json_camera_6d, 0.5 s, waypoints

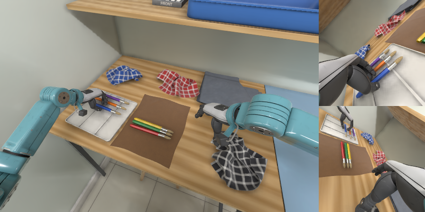R 164 76 494, 0 66 75, -33 -71 62, 96, tips 15 -12 123, 21 106 124, 4 106 125. L -275 -1 687, 6 55 84, -42 78 -48, 21, tips 15 -29 124, 21 -65 125, 4 -65 125. Base. Head 9 49. Camera 1323, 0 -66 -75
{"right": {"position": [0.164, 0.076, 0.494], "rotation": [-0.945, 0.245, -0.218, -0.328, -0.713, 0.619], "gripper": 0.096, "thumb": [0.015, -0.012, 0.123], "index": [0.021, 0.106, 0.124], "middle": [0.004, 0.106, 0.125]}, "left": {"position": [-0.275, -0.001, 0.687], "rotation": [0.908, 0.318, -0.274, -0.415, 0.775, -0.476], "gripper": 0.021, "thumb": [0.015, -0.029, 0.124], "index": [0.021, -0.065, 0.125], "middle": [0.004, -0.065, 0.125]}, "base": [0.000, 0.000, 0.000], "head": [0.151, 0.851]}

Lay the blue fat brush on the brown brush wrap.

{"right": {"position": [0.164, 0.076, 0.494], "rotation": [-0.945, 0.245, -0.218, -0.328, -0.713, 0.620], "gripper": 0.096, "thumb": [0.015, -0.012, 0.123], "index": [0.021, 0.106, 0.124], "middle": [0.004, 0.106, 0.125]}, "left": {"position": [-0.275, 0.003, 0.691], "rotation": [0.904, 0.324, -0.279, -0.423, 0.772, -0.474], "gripper": 0.014, "thumb": [0.015, -0.033, 0.125], "index": [0.021, -0.060, 0.125], "middle": [0.004, -0.060, 0.125]}, "base": [0.000, 0.000, 0.000], "head": [0.152, 0.851]}
